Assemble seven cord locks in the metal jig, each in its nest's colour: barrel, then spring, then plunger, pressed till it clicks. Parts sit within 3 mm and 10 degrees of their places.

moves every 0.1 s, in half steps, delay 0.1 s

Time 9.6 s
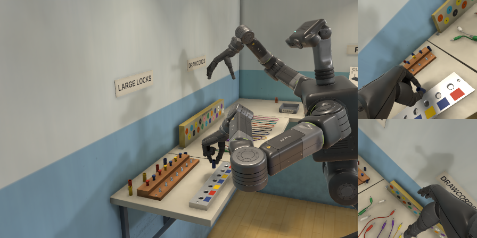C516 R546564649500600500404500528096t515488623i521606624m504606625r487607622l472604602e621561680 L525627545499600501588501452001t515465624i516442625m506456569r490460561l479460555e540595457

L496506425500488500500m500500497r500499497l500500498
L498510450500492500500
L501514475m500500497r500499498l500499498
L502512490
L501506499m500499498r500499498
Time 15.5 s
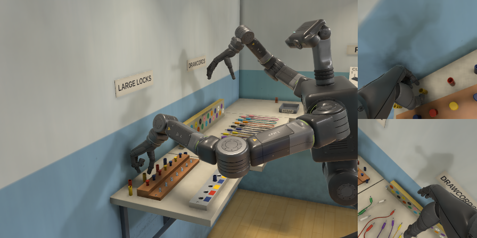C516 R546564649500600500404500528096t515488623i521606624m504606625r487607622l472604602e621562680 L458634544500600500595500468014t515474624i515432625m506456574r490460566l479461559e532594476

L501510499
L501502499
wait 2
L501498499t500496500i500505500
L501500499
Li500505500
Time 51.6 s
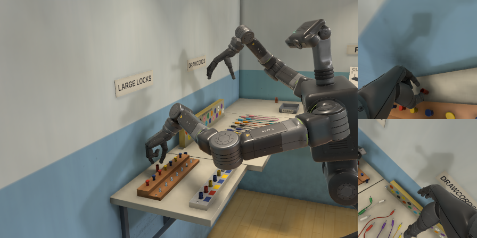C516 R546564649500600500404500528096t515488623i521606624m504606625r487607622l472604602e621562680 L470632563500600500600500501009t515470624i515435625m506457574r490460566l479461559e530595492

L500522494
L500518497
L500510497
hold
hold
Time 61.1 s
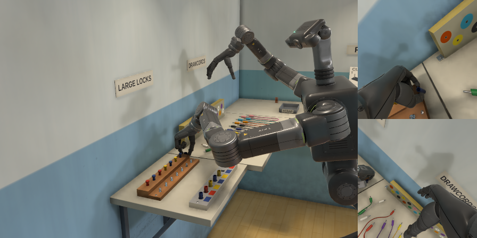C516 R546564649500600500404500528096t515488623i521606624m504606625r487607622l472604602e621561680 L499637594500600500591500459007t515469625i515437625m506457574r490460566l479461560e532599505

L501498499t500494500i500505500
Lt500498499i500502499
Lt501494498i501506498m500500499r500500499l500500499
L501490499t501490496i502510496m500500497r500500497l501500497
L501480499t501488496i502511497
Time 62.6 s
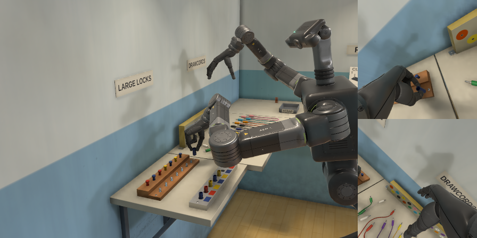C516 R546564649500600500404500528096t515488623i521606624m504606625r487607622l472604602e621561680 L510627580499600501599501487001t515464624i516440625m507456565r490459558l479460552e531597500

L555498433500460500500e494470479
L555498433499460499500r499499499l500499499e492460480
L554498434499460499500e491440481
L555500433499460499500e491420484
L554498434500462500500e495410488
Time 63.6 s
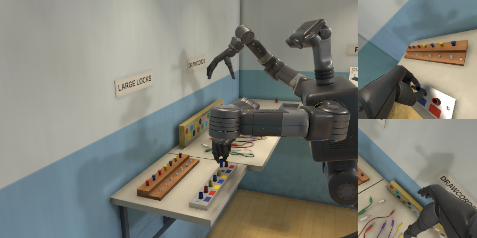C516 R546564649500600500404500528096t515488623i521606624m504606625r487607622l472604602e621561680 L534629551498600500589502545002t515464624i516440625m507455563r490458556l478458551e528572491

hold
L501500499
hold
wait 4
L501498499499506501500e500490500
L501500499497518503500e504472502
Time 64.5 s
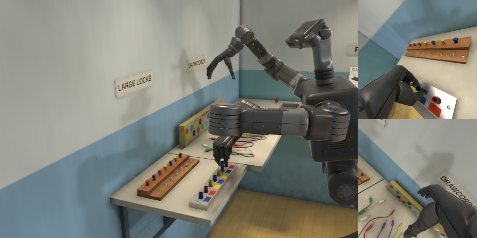C516 R546564649500600500404500528096t515488623i521606624m504606625r487607622l472604602e621562680 L535631551499600499588501547002t515464624i516440625m507455563r490458556l478458551e529570492

L504500499498526504500e507456499
L504498499498530504500e509452495
L504498499498530504500e510452496
L504498499497530503500e511454498
L501502499497522503500
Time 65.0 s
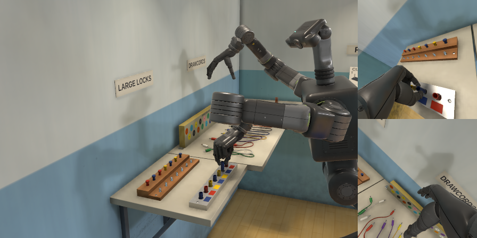C516 R546564649500600500404500528096t515488623i521606624m504606625r487607622l472604602e621561680 L535631551495600498596505527002t515464624i516440625m507455563r490458556l478458551e530561491

L501504499499512501500e504486502
L501508499
L500508497t501491497i501511496r500499500
L503510497
L501508499
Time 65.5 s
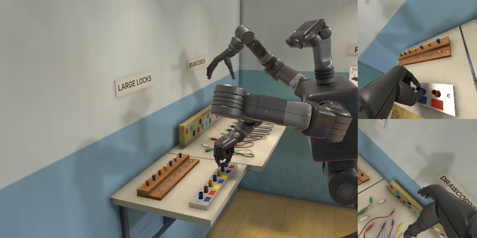C516 R546564649500600500404500528096t515488623i521606624m504606625r487607622l472604602e621561680 L535633551494600497598507517002t515464624i516440625m507455563r490458556l478458551e531557491

L501508499
L500508497
L500506497
hold
L501500499
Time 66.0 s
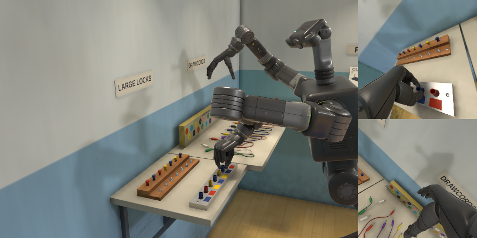C516 R546564649500600500404500528096t515488623i521606624m504606625r487607622l472604602e621561680 L535635551494600497598507517002t516465624i516441625m507455563r490457556l478458551e531559492

hold
hold
Lt500492498i501507498
L500496497t500497499i500502499
Lt500501500i500499500
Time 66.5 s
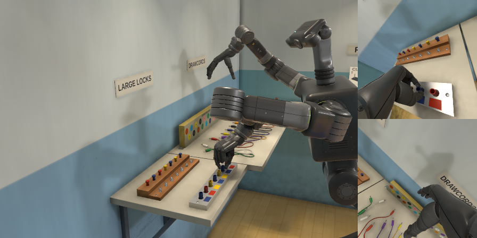C516 R546564649500600500404500528096t515488623i521606624m504606625r487607622l472604602e621561680 L535635551494600497598507517002t516465624i516440625m507455563r490457556l478458551e530559492

Lt500501500
hold
L503496497
L503490497
L501482499
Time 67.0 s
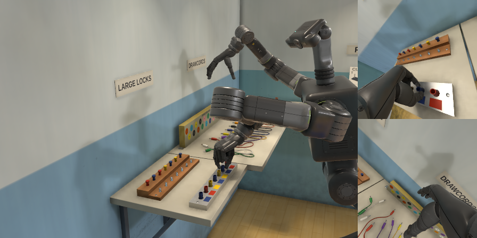C516 R546564649500600500404500528096t515488623i521606624m504606625r487607622l472604602e621561680 L535635551494600497598507517005t516467624i516439625m507455563r490457556l478458551e531559492

L500474500
L499470501500504500500
L493476504500512500500
L487486509500520500500
L478494518500528500500
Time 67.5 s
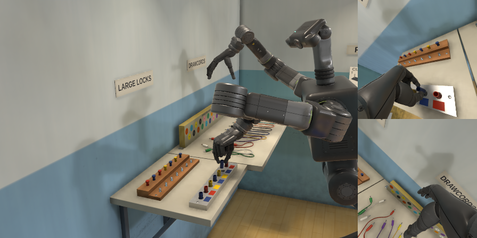C516 R546564649500600500404500528096t515488623i521606624m504606625r487607622l472604602e621561680 L534629552494600497599506511005t516467624i516439625m507455563r490457556l478458551e531556490

L474498522500534497500e505494476
L471498521500536497500t500499499i500501499
L472496523500538497500
L472498523501538499500
L471498524501538499500t499500500i499499500m500501511r500503510l501503509
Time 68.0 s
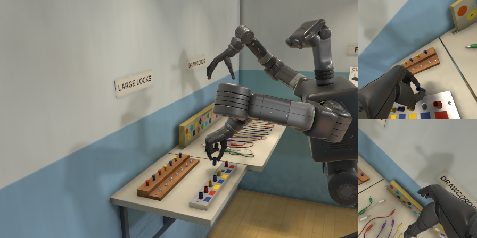C516 R546564649500600500404500528096t515488623i521606624m504606625r487607622l472604602e621562680 L527629558495600498598504481004t516467624i516439624m507455563r490457556l478458551e532555483

L471498524500538500500t500496499i500503499r500503509l501502508
L471498524500538500500t500492498i501507498m500500506r500501505l501501504e504502483
L472500523500538497500t501490497i502509497m500500497r500500497l501499498e504500483
L472498523500538497500i501508498m500500497r500500497
L472498523500538497500m500500497r500500497l500500498
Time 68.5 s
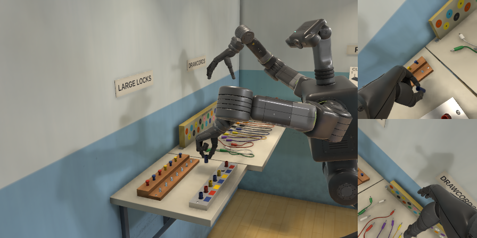C516 R546564649500600500404500528096t515488623i521606624m504606625r487607622l472604602e621561680 L520629565497600499586502449001t516464623i516440624m507456570r490460562l479460556e533556478

L471496524501538499500m500500497r500500497l500500498
L471498524501538499500l500500498
L472498523500538497500t500493498m500500497r500499497l500499498
L472498523500538497500
L474498524501540499500t500494498i501507498m500500497r500499498l500499498e496500517
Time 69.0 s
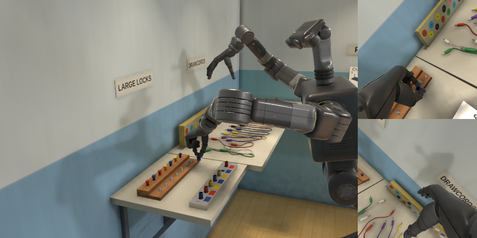C516 R546564649500600500404500528096t515488623i521606624m504606625r487607622l472604602e621562680 L512629572499600499565500424001t516464623i516440624m507456566r490459558l478460553e533557477

L472500523500538500500m500499498r500499499e495504518
L472502523500536500500t500495499i501506499r500499499
L479510519500530500500m499499499l500499499
L484520512501522499500r500499499
L493526504500512500500t500496499i501504499r500499500
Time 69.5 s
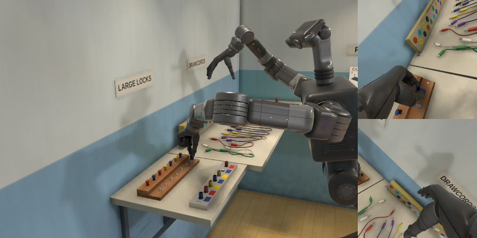C516 R546564649500600500404500528096t515488623i521606624m504606625r487607622l472604602e621562680 L505631578500600500539500408002t516465624i516440625m506455563r490458556l478458551e531560481

L499530499t500497499i500503499m500500502r500500501l501501501
L503528497t500498500i500501499m500501503r500501503l501501503
L501518499t500499500m500501504r500501503l501501503
L501508499t500499500i500501500m500501504r500501504l500501503
Lt501500500m500500504l500501503
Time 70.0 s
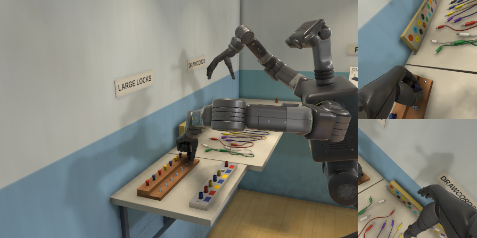C516 R546564649500600500404500528096t515488623i521606624m504606625r487607622l472604602e621562680 L505637579500600500536500407003t515465624i516439625m506456566r490458559l479459554e530565483

Lt500499500r500501503
Lm500500503
Lt500501500l501500501
Lt500499500m500500502r500500501
Lt500502500i499500500l500500501
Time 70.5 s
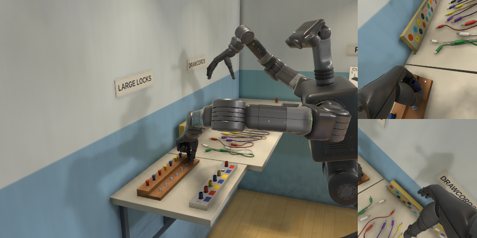C516 R546564649500600500404500528096t515488623i521606624m504606625r487607622l472604602e621562680 L505637579500600500536500407002t515465624i516439625m506457571r490460563l479460556e530565483

Lm500500501r500500501
Lm500500501l500500501
Lr500500501
Lt500502500i500499500m500500502r500500502l500500502
Lm500500502
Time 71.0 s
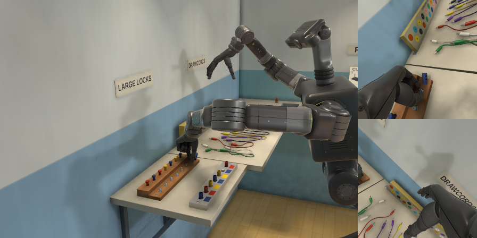C516 R546564649500600500404500528096t515488623i521606624m504606625r487607622l472604602e621562680 L505637578500600500536500407004t515467624i515439625m506457572r490460564l479460558e530565483

Lt500501500m500500502r500500502
Ll501501501
hold
hold
hold
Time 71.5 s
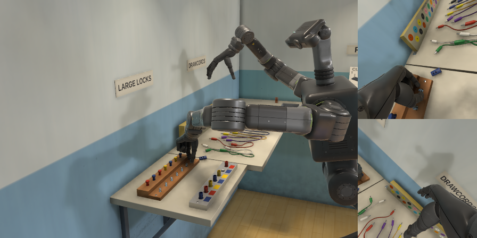C516 R546564649500600500404500528096t515488623i521606624m504606625r487607622l472604602e621562680 L505637578500600500536500407006t515468624i516438625m506457574r490460566l479461560e530565483

hold
hold
hold
hold
L503490497
L501482499
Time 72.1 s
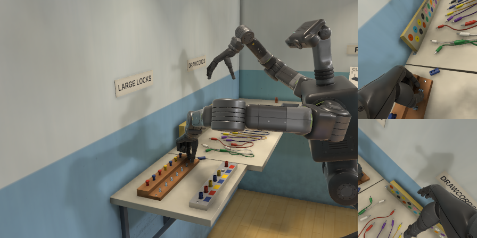C516 R546564649500600500404500528096t515488623i521606624m504606625r487607622l472604602e621562680 L505637578500600500536500407006t515468624i516438625m506457574r490460566l479461560e530565483

L501472499e503484500
L501468504500504500500e503484503
L503474524500510500500e498496521
L504484545500516500500e493512539
L507494564501522499500e491522555
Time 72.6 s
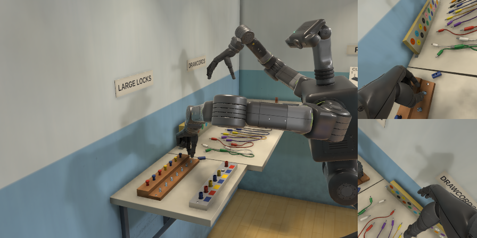C516 R546564649500600500404500528096t515488623i521606624m504606625r487607622l472604602e621561680 L505632580500600500533500406006t515468624i516438625m506457574r490460566l479461560e530562484

L507496570501526499500
L508498553500520500500
L505498528501510501500
L502498509501504501500
hold
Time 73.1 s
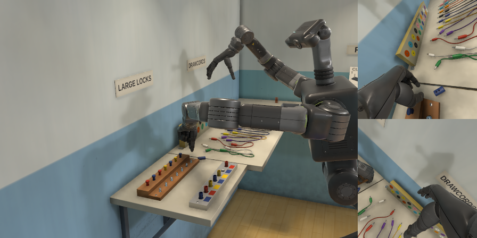C516 R546564650500600500404500529096t515488623i521606624m504606625r487607622l472604602e621561680 L506631594500600500517500401006t515468624i516438625m506457574r490460566l479461560e529567496

hold
hold
hold
B496500500
B485500500
B473500500
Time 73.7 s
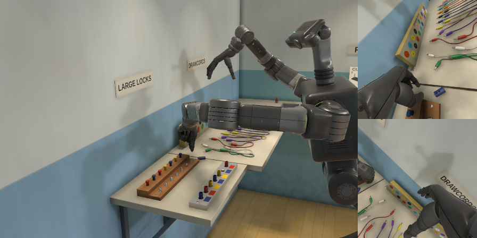C516 R546564649500600500404500528096t515488623i521606624m504606625r487607622l472604602e621561680 L506631595500600500516500401006t515468624i516438625m506457574r490460566l479461560e529568497

B469500500
B478500499
hold
hold
hold
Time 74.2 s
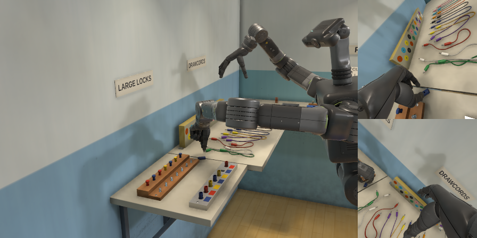C516 R560562646499600500404499529096t515488623i521606624m504606625r487607622l472604602e632561677 L519630591499600500516500401006t515468624i516438625m506457574r490460566l479461560e540568494

hold
hold
hold
hold
hold
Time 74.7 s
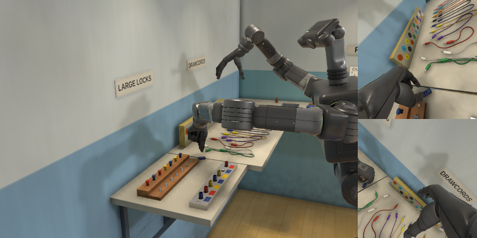C516 R557563646500600500404500529096t515488623i521606624m504606625r487607622l472604602e632561677 L517631592500600500516500401006t515468624i516438625m506457574r490460566l479461560e539567494

L499500499
hold
L503498497t500503500i500497500
L503502497
L502508496
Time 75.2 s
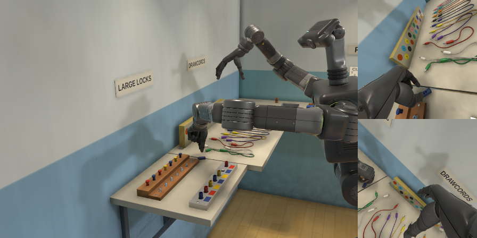C516 R557564646500600500404500529096t515488623i521606624m504606625r487607622l472604602e632561677 L517631592500600500516500401007t515469624i516438625m506457574r490460566l479461560e539568494

L500516497
L500520497
L502518496
L502512496
hold
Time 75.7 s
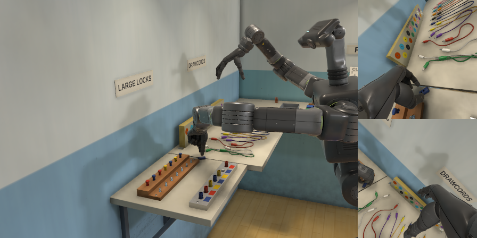C516 R557564647500600500404500529096t515488623i521606624m504606625r487607622l472604602e632561677 L517635592500600500516500401010t515471624i516435625m506457574r490460566l479461560e539570494

L501500499
hold
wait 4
L503508497
L503516497500498500500
L503520497
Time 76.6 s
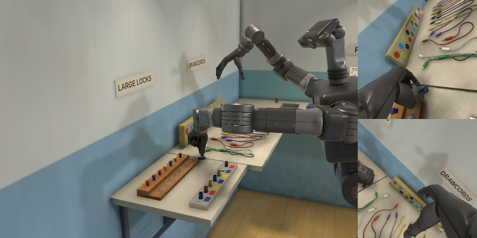C516 R557564646500600500404500529096t515488623i521606624m504606625r487607622l472604602e632561677 L517637592500600500516500401010t515471624i516435625m506457574r490460566l479461560e539571494

L501516499
L501512499
hold
L501500499
hold
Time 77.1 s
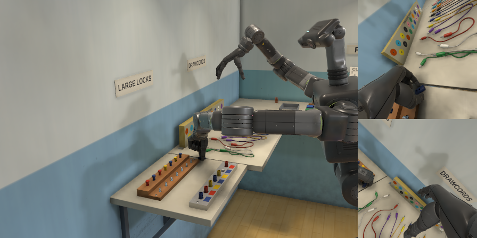C516 R557564646500600500404500529096t515488623i521606624m504606625r487607622l472604602e632561677 L517641592500600500517500401010t515471624i516435625m506457574r490460566l479461560e539573494

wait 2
Lt500495500i500504500
hold
Li500504500
Lt500496500i500505500
Lt500501500i500501500
Lt500499499i500502499m500500499r500500499l500500499
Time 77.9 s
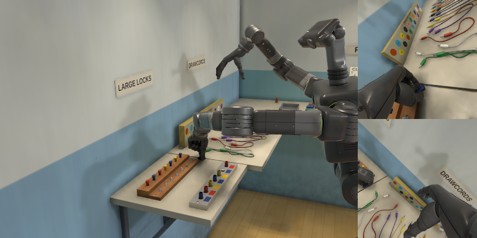C516 R557564646500600500404500529096t515488623i521606624m504606625r487607622l472604602e632561677 L517641592500600500517500401004t515467624i516439626m506457574r490460566l479461560e539573494

Lm500500498r500500498l500499498
Lt500496499i500503499
Lm500500498
Lr499500499l500500499
hold
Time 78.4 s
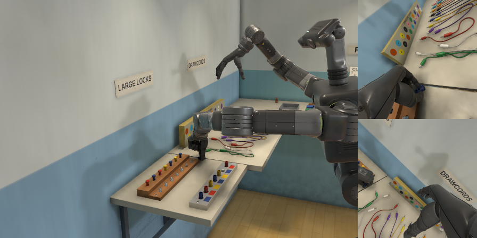C516 R557564646500600500404500529096t515488623i521606624m504606625r487607622l472604602e632561677 L517641592500600500517500401004t515467624i516440625m507456572r491460564l479460558e539573494

hold
L502498496500498500500
L505498493500492500500
L509498489501484501500e502474496
L512498486501476501500e503464494
L513496482500472500500e504460496
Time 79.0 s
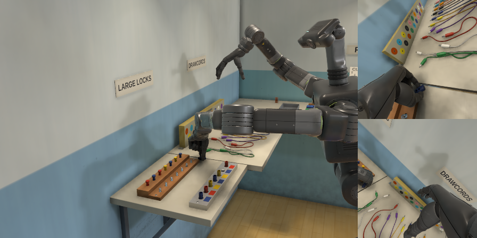C516 R557564646500600500404500529096t515488623i521606624m504606625r487607622l472604602e632562677 L518641591500600500523500403004t515467624i516440625m507456572r490460564l479460557e539571494

L515498481500468500500
L515498481500466500500
L515498481500466500500
L515498481500466500500
L515498481500466500500
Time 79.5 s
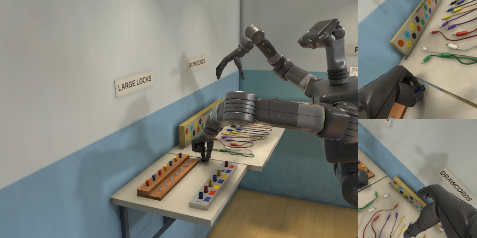C516 R557564646500600500404500529096t515488623i521606624m504606625r487607622l472604602e632562677 L521641586500600500548500412004t515467624i516440625m507456572r490460564l479460557e540562492

L516498482501468499500e501494499
L516498482501468499500
L516498482500468500500
L515498484500468500500
L512498484500472500500
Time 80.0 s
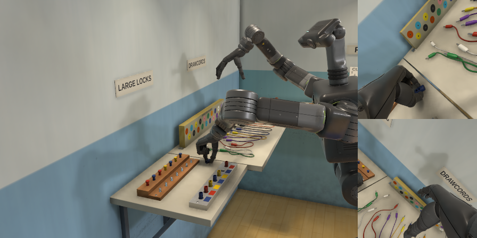C516 R557564646500600500404500529096t515488623i521606624m504606625r487607622l472604602e632561677 L525641582500600500571500430004t515467624i516440625m507456572r490460564l479460557e540561491

L509498486500480500500
L507498490500488500500
L504496496500494500500
hold
L501498499
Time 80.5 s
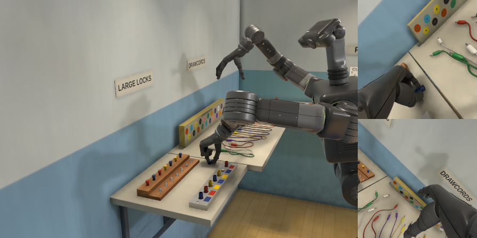C516 R557564646500600500404500529096t515488623i521606624m504606625r487607622l472604602e632561677 L526641580500600500582500442004t515467624i516440625m507456572r490460564l479460557e540562492

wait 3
L501496499t500499500i500501500
Lt501500500i500501500
Lt500501500i500499500
Lt500502500i500498500
Lt500502500i500497500
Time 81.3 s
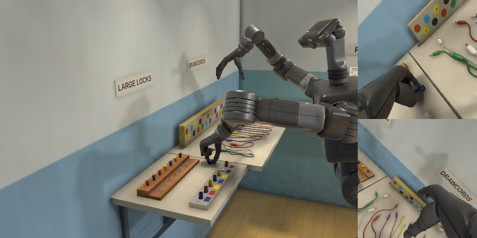C516 R557564646500600500404500529096t515488623i521606624m504606625r487607622l472604602e632561677 L527641580500600500582500442005t515468624i515439626m507456572r490460564l479460557e540562492

L500496497t500503500i500497500
L500488497t500503500i499496500m500500501r500500501l500500501
L500478497m500500502r500500502
L503468497501500499500t500502500e505478493
L502462496504500496500i500499500l501500501e506474486
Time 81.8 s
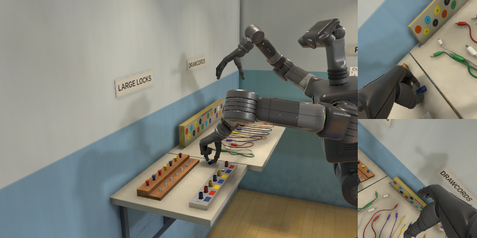C516 R557564646500600500404500529096t515488623i521606624m504606625r487607622l472604602e632561677 L526639580500600500582500442011t515471624i515435625m507456573r490460565l478460558e541561491

L497466494513500491500m500500501
L495474491522500485500
L495488488528502480500
L493494487531502477500
L493500487532502476500
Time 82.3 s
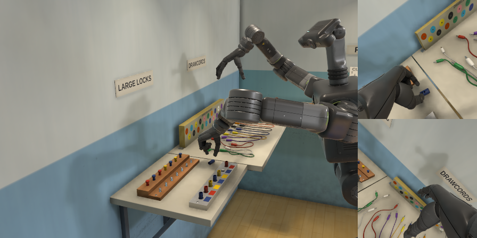C516 R557564646500600500404500529096t515488623i521606624m504606625r487607622l472604602e632561677 L526632579510599513581500442012t515472624i515434625m507456574r490460566l479460559e541560482

L495500488532502476500
L496502490531502477500e506532456
L496502490532502479500e507532461
L496504490532502479500
L493506490529502479500
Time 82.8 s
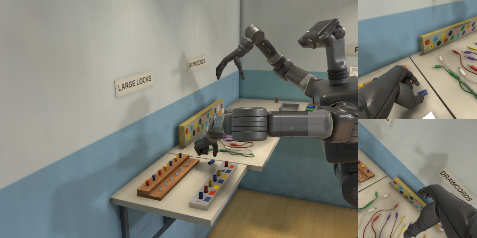C516 R557564646500600500404500529096t515488623i521606624m504606625r487607622l472604602e632562677 L525632578530587539580499440012t515472624i515434625m507456574r490460566l479460559e543569469

L495514491522502482500
L497520494516500488500
L500520497
L501514499
hold
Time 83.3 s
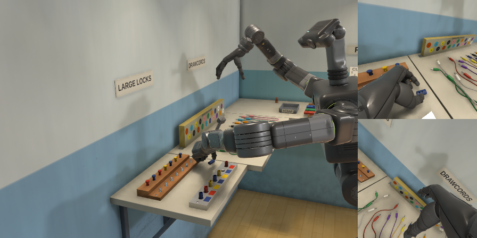C516 R557564646500600500404500529096t515488623i521606624m504606625r487607622l472604602e632562677 L524636577541574553580499440012t515472624i515434625m507456574r490460566l479460559e544577464

L504502499
hold
hold
L501498499
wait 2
L501506499
L501516499
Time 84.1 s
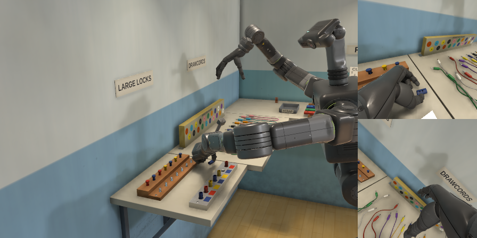C516 R557564646500600500404500529096t515488623i521606624m504606625r487607622l472604602e632562677 L524637577541574553580500440012t515472624i515434625m507456574r490460566l479460559e544578464

L501518499501498501500
L501514499
L501508499
L501504499
hold
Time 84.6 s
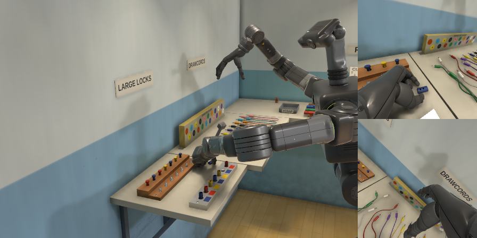C516 R557564646500600500404500529096t515488623i521606624m504606625r487607622l472604602e632562677 L524641577540574554580500440012t515472624i515434625m507456574r490460566l479460559e544580464

L501500499
hold
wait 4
L503500500
hold
hold
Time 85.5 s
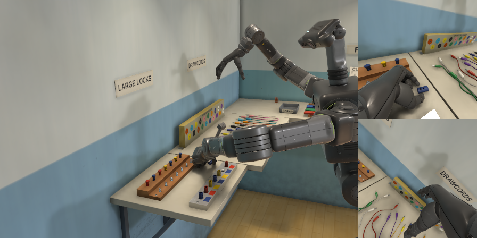C516 R557564646500600500404500529096t515488623i521606624m504606625r487607622l472604602e632562677 L524641577540574554580500440012t515472624i515434625m507456574r490460566l479460559e544580465

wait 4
Lt499501501
hold
hold
Lt499502500
hold
hold
Lt499495500i500505500
L501500499
Li500505500
Lt499494500i501506500
Lt499494500i501505500
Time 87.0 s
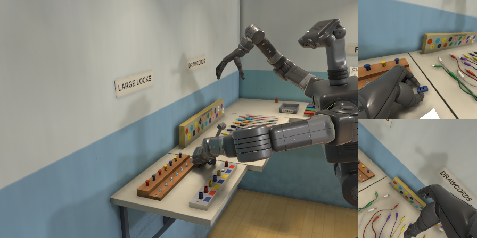C516 R557564646500600500404500529096t515488623i521606624m504606625r487607622l472604602e632562677 L524641577540574554580500440007t516469625i515439626m507456574r490460566l479460559e544580465

Lt499494500i501506500
Lt499495498i500504498
Lt499492497i501508497m500500497r500500497l500500498
hold
Lt499489497i501509498m500500497l500500497
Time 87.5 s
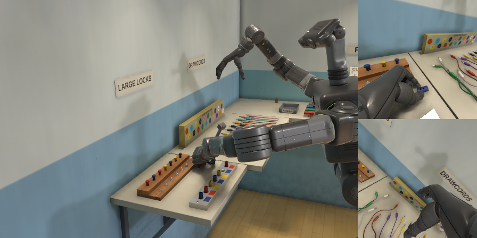C516 R557564646500600500404500529096t515488623i521606624m504606625r487607622l472604602e632562677 L524641577540574554580500440003t516467625i516442626m507456574r490460565l479460559e544580465

Lm500500497r500500497
Lm500500497l501499498
hold
Lt500490497m500500497r500499497l500499498
hold
L501498499t500488497i502511496m500500497l500500498
L501494499t500486496i502513495m500500497r500499498l500499498
